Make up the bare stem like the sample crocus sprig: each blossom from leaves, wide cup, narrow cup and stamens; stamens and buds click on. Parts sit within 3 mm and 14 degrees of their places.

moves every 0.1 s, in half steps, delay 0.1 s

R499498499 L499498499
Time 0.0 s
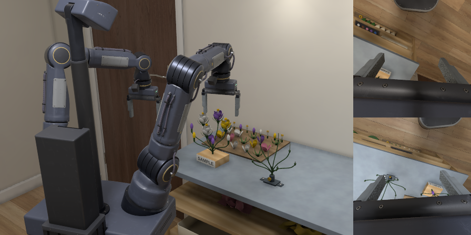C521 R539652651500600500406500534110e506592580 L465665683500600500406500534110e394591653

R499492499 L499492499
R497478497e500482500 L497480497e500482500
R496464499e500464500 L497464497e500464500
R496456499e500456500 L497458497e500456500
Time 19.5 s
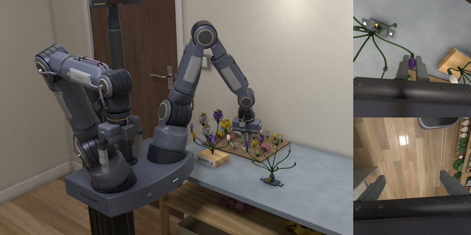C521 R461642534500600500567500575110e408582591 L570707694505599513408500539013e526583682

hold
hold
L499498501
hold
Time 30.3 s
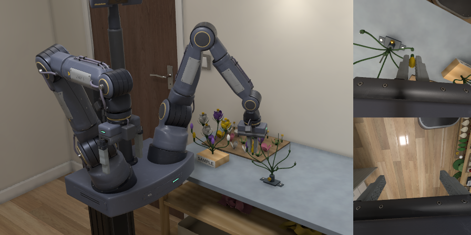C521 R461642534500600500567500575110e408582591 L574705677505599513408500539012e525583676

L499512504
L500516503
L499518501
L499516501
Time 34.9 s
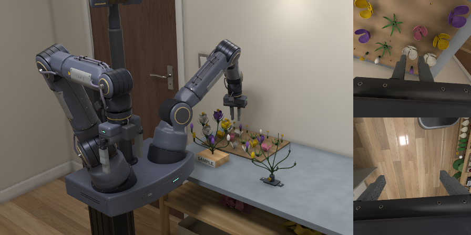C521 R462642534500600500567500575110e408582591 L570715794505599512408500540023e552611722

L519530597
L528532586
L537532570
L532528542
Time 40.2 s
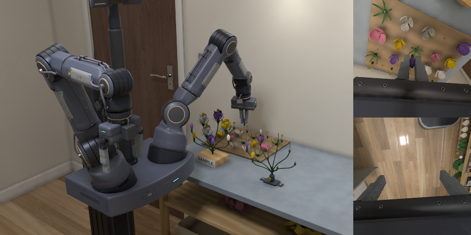C521 R462642534500600500567500575110e408582591 L577706760506599513408501540010e545596704

L515466399e459464450
L517468397e458468454
L520468393
L519468394
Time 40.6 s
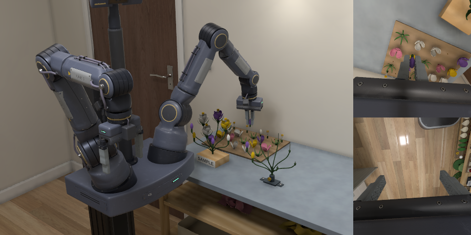C521 R462642534500600500567500575110e408582591 L581699738506599513408500539010e536588694

L519470391
L520474393
L519476394
L520476393
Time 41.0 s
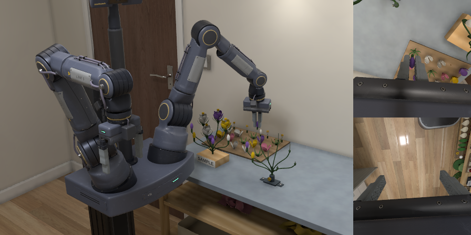C521 R462642534500600500567500575110e408582591 L585693714506599513408500539010e527583687

L521480395
L521484395
L520486393
L519494391
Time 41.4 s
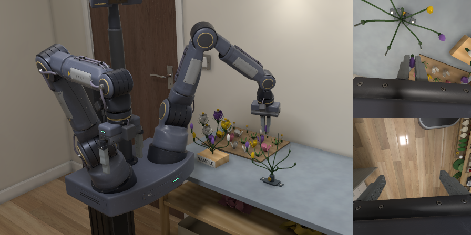C521 R462642534500600500567500575110e408582591 L590689690506599513408500539010e525583675

L518502393
L517514397
L516530404
L511552430
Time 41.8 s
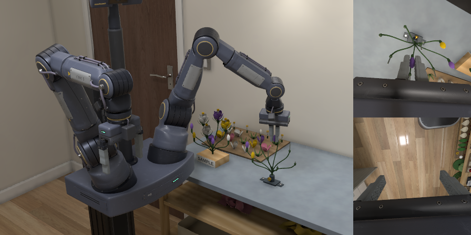C521 R461642534500600500567500575110e408582591 L594691667506599513408500540010e526586661

L506564457
L502554483
L500538497
L500518503
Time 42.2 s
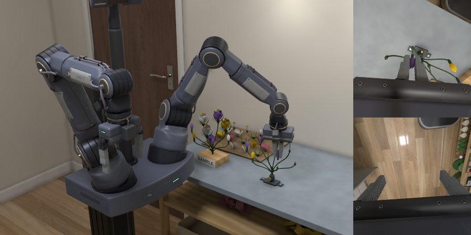C521 R462642534500600500567500575110e407582591 L596703658506599513408500539010e532593651

L497504503500500500500
hold
L499498501500500500504
hold
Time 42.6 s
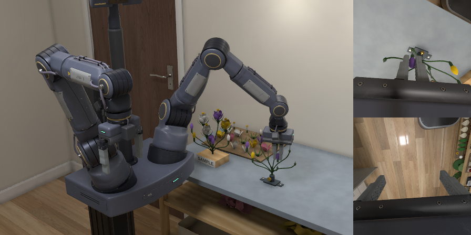C521 R461642534500600500567500575110e407582591 L596704658506599513408500539012e534594651

hold
L499500504500500500504
L500500506
hold
hold
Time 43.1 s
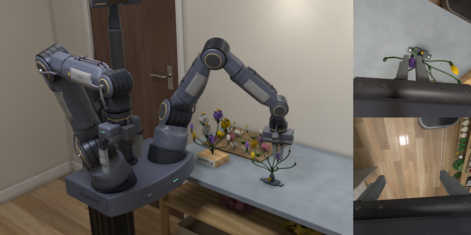C521 R461642534500600500567500575110e408582591 L596704659506599513408500539013e534594651

hold
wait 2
L499508501
L499514501
L499516501
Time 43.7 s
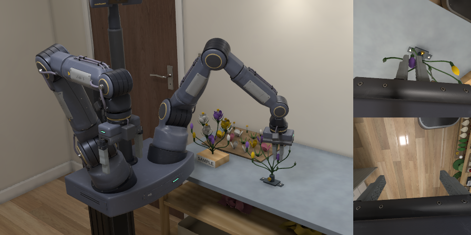C521 R461642534500600500567500575110e408582591 L596706659506599513408500539013e534595651

L499516501
L499516501
L499514501
L499518501
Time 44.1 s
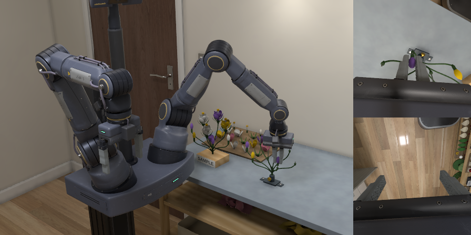C521 R461642534500600500567500575110e408582591 L596709659506599513408500539013e536596650

L499526501
L497526500499500501504
L497520500
L497512500
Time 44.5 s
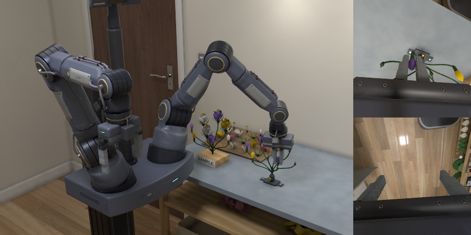C521 R461642534500600500567500575110e408582591 L596710659506599513408500539013e537597649

L500498503
L499490501
hold
hold
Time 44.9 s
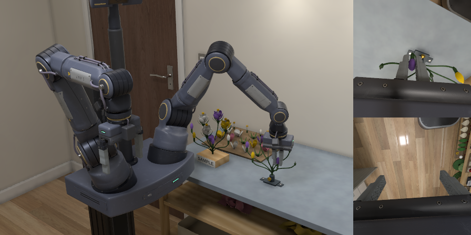C521 R461642534500600500567500575110e408582591 L596711659505599512408500539013e537597649

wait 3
L499502501
L499506501
L499506501
hold
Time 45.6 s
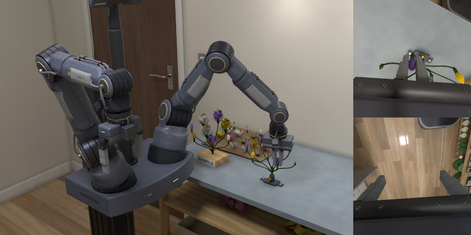C521 R461642534500600500567500575110e407582591 L596711659505599512408500539013e538597649

hold
L499500501500500500492
hold
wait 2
L499502501
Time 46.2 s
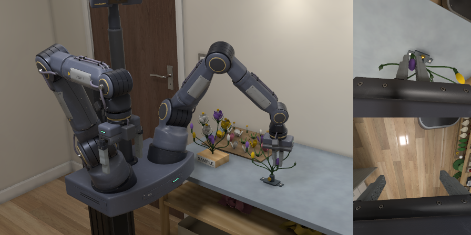C521 R461642534500600500567500575110e408582591 L596712659505599512408500539013e538597649

L499506501
L499510501
L499512501
hold
hold
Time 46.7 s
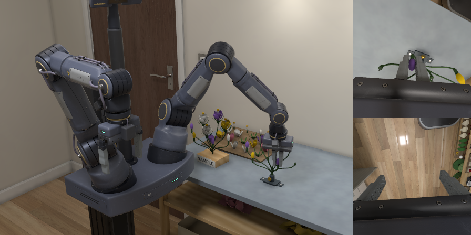C521 R461642534500600500567500575110e408582591 L596712659506599513408500539013e538598649

L499504501
L499498501
L499496501
hold
hold
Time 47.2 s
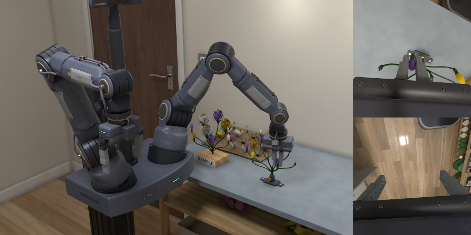C521 R462642534500600500567500575110e408582591 L596712659505599513408500539013e538598649

hold
L499498501
hold
hold
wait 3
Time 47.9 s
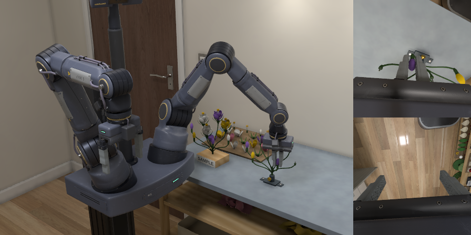C521 R461642534500600500567500575110e407582591 L596712659506599513408500539013e538597649

hold
hold
L499498501500500500510
hold
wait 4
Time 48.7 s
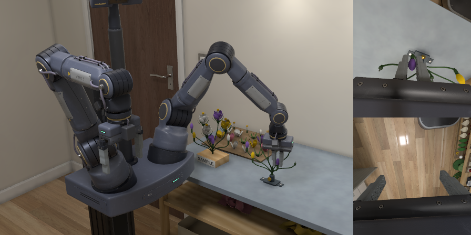C521 R461642534500600500567500575110e407582591 L596712659506599513408500539022e538597649

hold
L499476501
L499440501
L490416515
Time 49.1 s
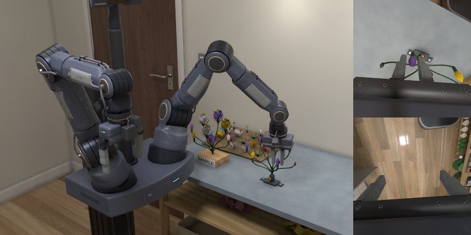C521 R462642534500600500567500575110e407582591 L596708659505599512408500539023e537597650

L471416536
L464432562
L470456585
L481478603
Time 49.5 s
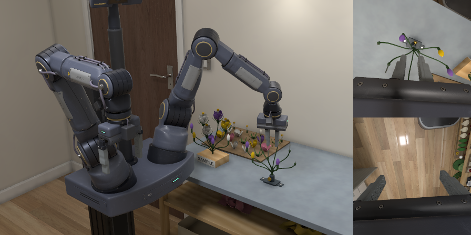C521 R461642534500600500567500575110e407582591 L590692668506599512408501539023e526587660

L489492608
L497502609
L501508608
L506512607
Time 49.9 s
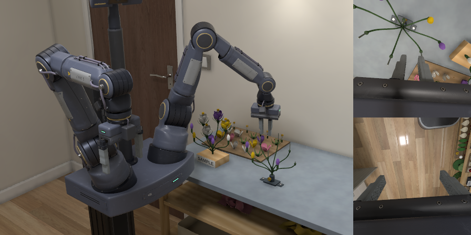C521 R461642534500600500567500575110e408582591 L589691692505599512408500539023e525583674

L508516609
L509520607
L511520606
L512522604
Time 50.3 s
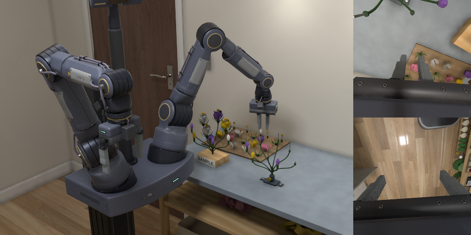C521 R462642534500600500567500575110e408582591 L591695715505599512408500539023e532585683

L512524604
L513528605
L513528605
L513528603
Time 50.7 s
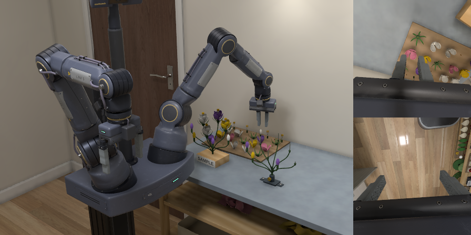C521 R462642534500600500567500575110e408582591 L594701738505599512408500540023e543592690

L512530604
L513532603
L513532600
L512534598
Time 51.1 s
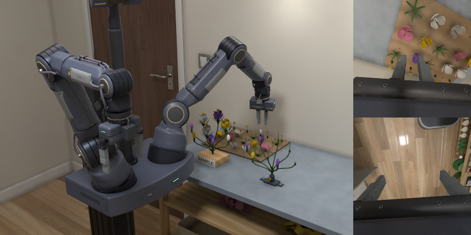C521 R462642534500600500567500575110e408582591 L598708760505599512408500540023e554603701

L512536601
L513538603
L512540598
L510540592
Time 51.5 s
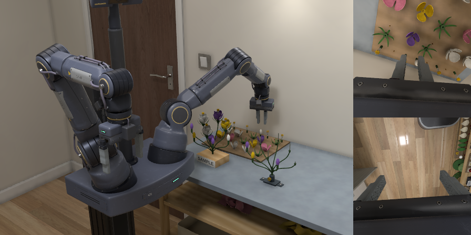C521 R462642534500600500567500575110e408582591 L601716782505599512408500540023e562618714

L509538577
L505536558
L502532525
L499520504
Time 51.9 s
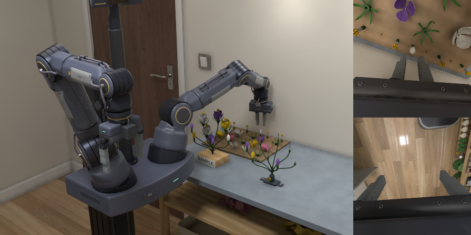C521 R462642534500600500567500575110e408582591 L603725797505599512408500540023e563635728

hold
hold
hold
hold
hold
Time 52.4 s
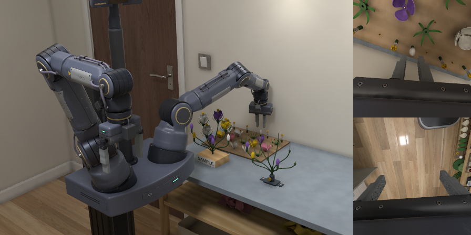C521 R462642534500600500567500575110e408582591 L603727797505599512408500540023e563637729

hold
L497496497
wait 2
L497502500
L497516500
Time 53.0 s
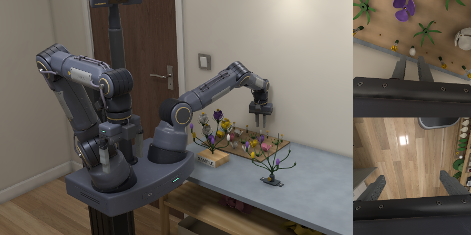C521 R462642534500600500567500575110e408582591 L603727797505599513408500540023e563636728

L497532500
L497536500
L499532499
L499522499
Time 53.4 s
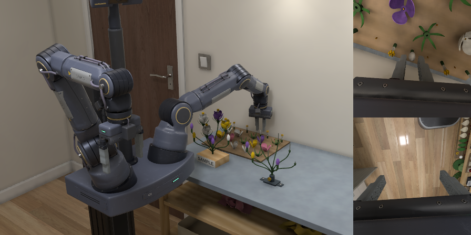C521 R462642534500600500567500575110e408582591 L602733797505599512408500540023e564640729

L497514500
L497506500
hold
hold
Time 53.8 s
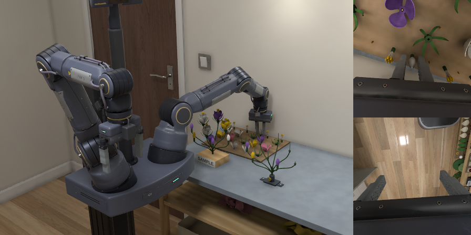C521 R462642534500600500567500575110e408582591 L603737797505599512408500540023e564643730

L499498499500500500493
hold
hold
L497496500500500500493
L497496500500500500494
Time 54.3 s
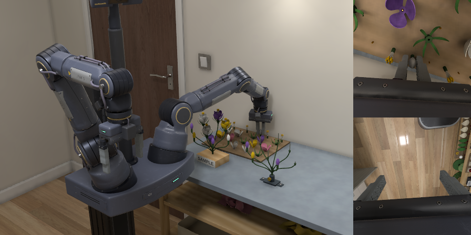C521 R462642534500600500567500575110e408582591 L603737797505599512408500540016e564643730

L497498500501500499495
hold
L499498499500500500500
L499496499500500500497
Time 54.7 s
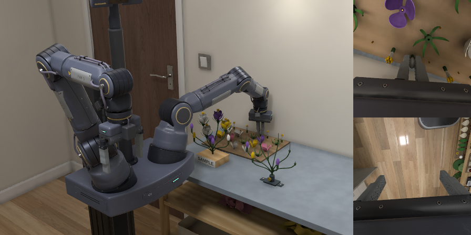C521 R462642534500600500567500575110e408582591 L603737797506599513408500540010e564643730

L497484500500500500497
L499468499500500500497
L499444489500500500497
L500428473500500500497e502446467
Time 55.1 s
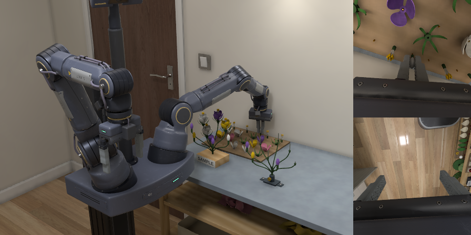C521 R462642534500600500567500575110e408582591 L603734797506599513408500540010e564640729

L504422450
L509424430500500500497
L511434419
L513442410
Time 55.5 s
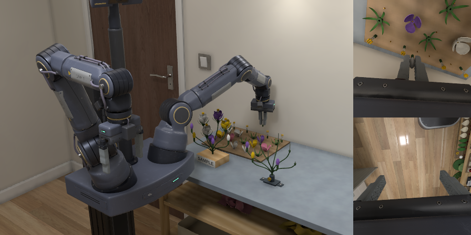C521 R462642534500600500567500575110e408582591 L604718787506599513408500540009e564626719

L514450406
L516454404
L514460403
L514464403
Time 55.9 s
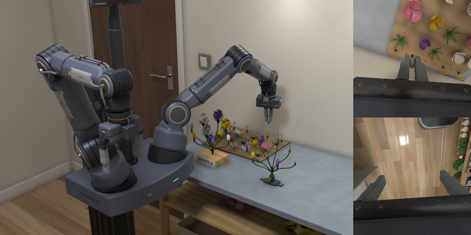C521 R462642534500600500567500575110e408582591 L608707767506599513408500540009e561612705

L515466401
L515468401
L515472401
L517474397
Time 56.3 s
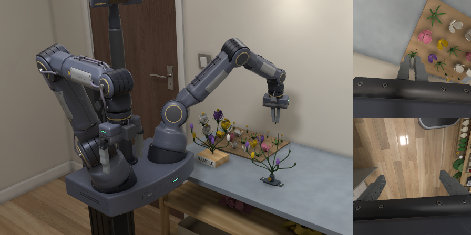C521 R462642534500600500567500575110e408582591 L611700745506599513408500539009e556603693

L515478401
L515478401
L514480397e485490447
L512482399
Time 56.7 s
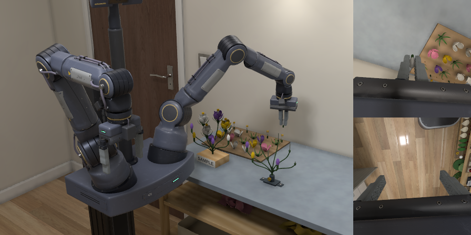C521 R462642534500600500567500575110e408582591 L615695722506599513408500539009e552599682

L511484397
L509486396
L507488399
L507490396
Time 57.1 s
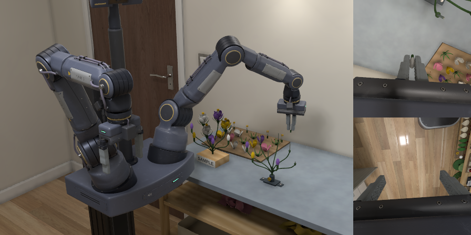C521 R462642534500600500567500575110e408582591 L618692700506599513408500539009e549597671

L502494395
L498498394
L490504397
L481510401
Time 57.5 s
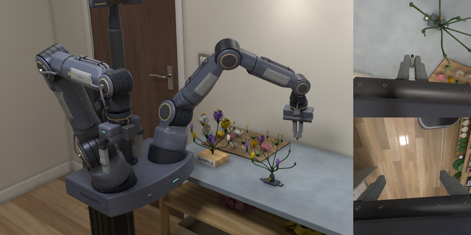C521 R462642534500600500567500575110e408582591 L619690676506599513408500539009e546598661

L471522421
L466534445
L474536472
L490530491
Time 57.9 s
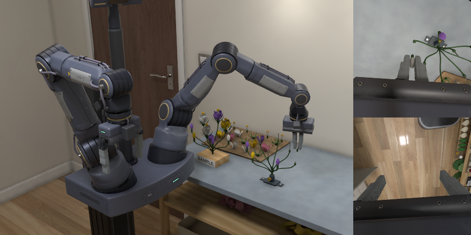C521 R461642534500600500567500575110e407582591 L614695659506599513408500539009e542599652

L499516501
L500506503499500501504
hold
L499498501500500500504
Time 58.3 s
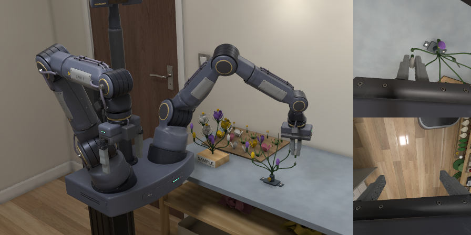C521 R461642534500600500567500575110e407582591 L613700657505599513408500539011e543600651

hold
L499498501500500500504
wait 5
L499500504
hold
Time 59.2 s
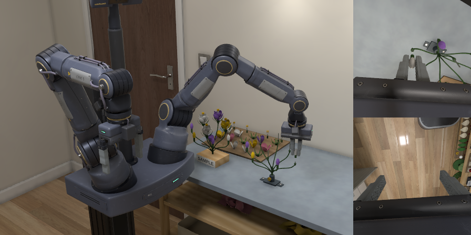C521 R461642534500600500567500575110e407582591 L613700657505599513408500539013e543600651

hold
L499498501499500499504
hold
hold
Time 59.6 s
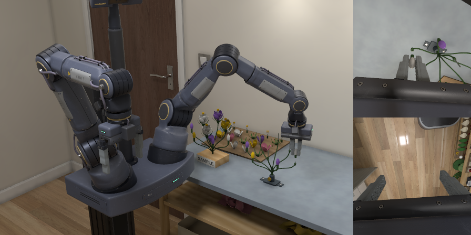C521 R462642534500600500567500575110e407582591 L613700658505599512408500539013e543600651

hold
hold
L499506501
L499514501
L499518501
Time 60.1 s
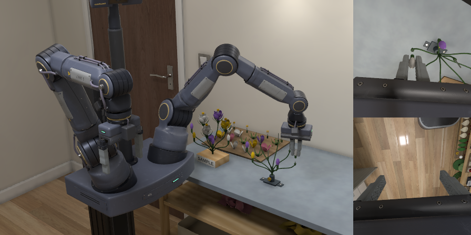C521 R461642534500600500567500575110e407582591 L613701658505599512408500539013e543600651

L497518500
L497516500
L499514501
L500516503
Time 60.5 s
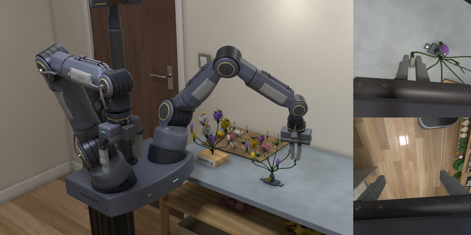C521 R461642534500600500567500575110e407582591 L613705657505599512408500539013e545602650

L499516501
L499512501
hold
L499504501501500501500
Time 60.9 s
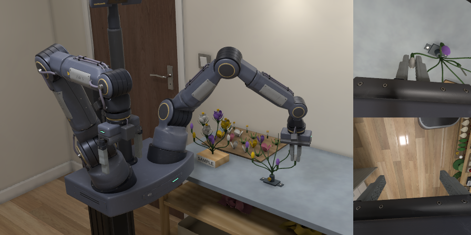C521 R461642534500600500567500575110e408582591 L613706657506599512408501539013e546603650

L499498501
hold
hold
L499496501
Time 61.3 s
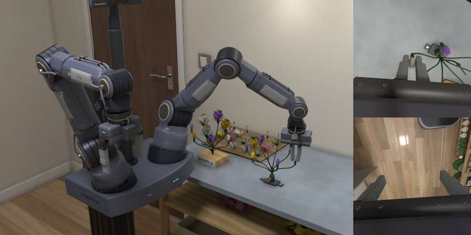C521 R462642534500600500567500575110e408582591 L613706657505599513408500539013e545603650

hold
L499496501500500500540
hold
hold
hold
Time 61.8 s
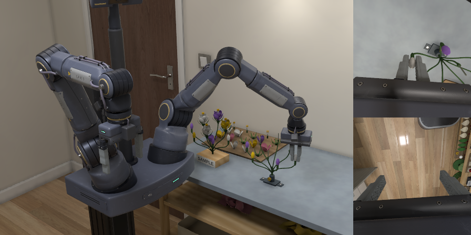C521 R462642534500600500567500575110e407582591 L613706657506599513408500539018e545603650

hold
hold
L499494501
L499468501
